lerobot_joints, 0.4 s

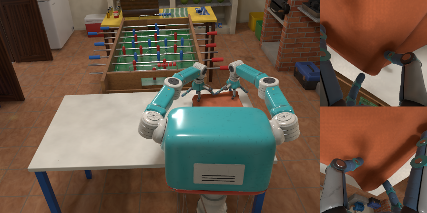R joints 92 23 -77 36 88 -76 25, 679 -152 66, 20 2 -98, 97 10 20, 56, tips 0 -35 123, 96 0 109, 0 35 123, -94 0 111. L joints 97 10 -84 28 -87 77 -138, 654 58 64, 19 2 -98, -98 -9 -19, 56, tips 0 35 123, 96 0 108, 0 -35 123, -96 0 109. Torso joints 358. Base. Camera -917 117 1055, 82 10 -56, 8 -100 -5
{"right_j1.pos": 91.6, "right_j2.pos": 23.3, "right_j3.pos": -76.9, "right_j4.pos": 35.9, "right_j5.pos": 88.3, "right_j6.pos": -76.5, "right_j7.pos": 25.1, "right_grip.pos": 44, "right_thumb_x.pos": 0.0, "right_thumb_y.pos": -34.6, "right_thumb_z.pos": 122.8, "right_index_x.pos": 95.8, "right_index_y.pos": 0.0, "right_index_z.pos": 109.0, "right_middle_x.pos": 0.0, "right_middle_y.pos": 34.8, "right_middle_z.pos": 123.0, "right_ring_x.pos": -93.9, "right_ring_y.pos": 0.0, "right_ring_z.pos": 110.7, "left_j1.pos": 96.9, "left_j2.pos": 10.2, "left_j3.pos": -84.3, "left_j4.pos": 27.7, "left_j5.pos": -86.7, "left_j6.pos": 76.9, "left_j7.pos": -137.5, "left_grip.pos": 44, "left_thumb_x.pos": 0.0, "left_thumb_y.pos": 34.6, "left_thumb_z.pos": 123.1, "left_index_x.pos": 96.2, "left_index_y.pos": 0.0, "left_index_z.pos": 107.8, "left_middle_x.pos": 0.0, "left_middle_y.pos": -34.5, "left_middle_z.pos": 122.9, "left_ring_x.pos": -96.2, "left_ring_y.pos": 0.0, "left_ring_z.pos": 108.6, "t1.pos": 357.7, "forward.pos": 0.0, "left.pos": 0.0, "turn_left.pos": 0.0}

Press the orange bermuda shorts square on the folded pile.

{"right_j1.pos": 91.9, "right_j2.pos": 23.6, "right_j3.pos": -76.7, "right_j4.pos": 36.2, "right_j5.pos": 88.4, "right_j6.pos": -76.9, "right_j7.pos": 25.2, "right_grip.pos": 31, "right_thumb_x.pos": 0.0, "right_thumb_y.pos": -29.7, "right_thumb_z.pos": 122.2, "right_index_x.pos": 94.0, "right_index_y.pos": 0.0, "right_index_z.pos": 110.7, "right_middle_x.pos": 0.0, "right_middle_y.pos": 27.8, "right_middle_z.pos": 121.8, "right_ring_x.pos": -92.3, "right_ring_y.pos": 0.0, "right_ring_z.pos": 111.2, "left_j1.pos": 97.3, "left_j2.pos": 10.4, "left_j3.pos": -84.2, "left_j4.pos": 27.9, "left_j5.pos": -86.5, "left_j6.pos": 77.3, "left_j7.pos": -137.5, "left_grip.pos": 44, "left_thumb_x.pos": 0.0, "left_thumb_y.pos": 35.2, "left_thumb_z.pos": 123.5, "left_index_x.pos": 96.1, "left_index_y.pos": 0.0, "left_index_z.pos": 108.3, "left_middle_x.pos": 0.0, "left_middle_y.pos": -35.1, "left_middle_z.pos": 123.0, "left_ring_x.pos": -95.8, "left_ring_y.pos": 0.0, "left_ring_z.pos": 109.1, "t1.pos": 357.7, "forward.pos": -0.2, "left.pos": 0.0, "turn_left.pos": 0.0}
